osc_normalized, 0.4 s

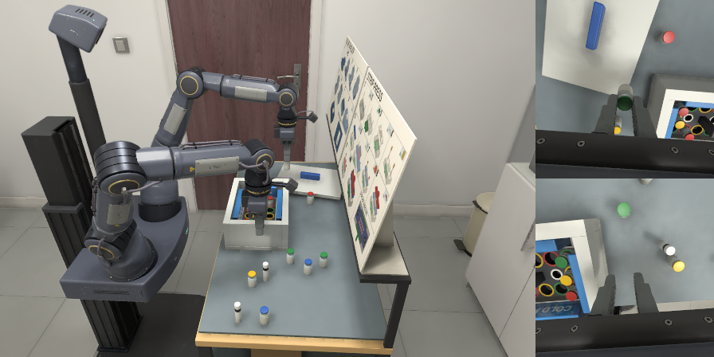R 472 -167 131, 0 0 -100, 1 -100 0, 23. L 538 193 161, 0 0 -100, 1 -100 0, 19. Base. Camera 559 -954 774, -7 85 -52, 100 7 -2

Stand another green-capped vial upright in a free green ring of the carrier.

[-0.059, -0.360, -0.186, 0.000, 0.000, 0.000, 0.58, -0.174, -0.544, 0.113, 0.000, 0.000, 0.000, 1.00, 0.000, 0.000, 0.000]
